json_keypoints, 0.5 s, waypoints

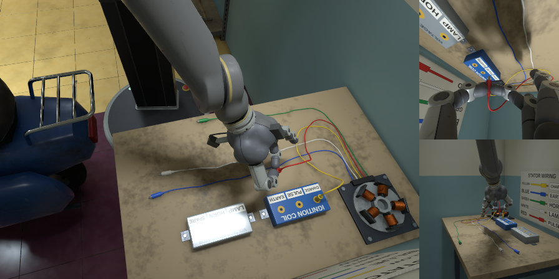R 615 395 124, 27 54 -80, -94 33 -9, 4, tips 0 -15 159, 30 94 177, 0 12 161, -30 94 177. Camera 824 208 674, -47 6 -88, 5 100 4
{"arm": {"points": [582.8, 329.7, 219.3, 626.1, 390.8, 124.8, 604.0, 398.6, 122.7], "thumb": [0.0, -14.6, 158.5], "index": [30.3, 94.0, 176.7], "middle": [0.0, 12.3, 161.5], "ring": [-30.3, 94.5, 176.8]}}

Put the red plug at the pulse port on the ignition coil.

{"arm": {"points": [620.6, 374.5, 157.1, 678.7, 456.3, 90.4, 660.8, 466.1, 90.0], "thumb": [0.0, 7.0, 142.9], "index": [30.3, 93.6, 176.3], "middle": [0.0, -21.8, 134.7], "ring": [-30.3, 94.4, 176.9]}}
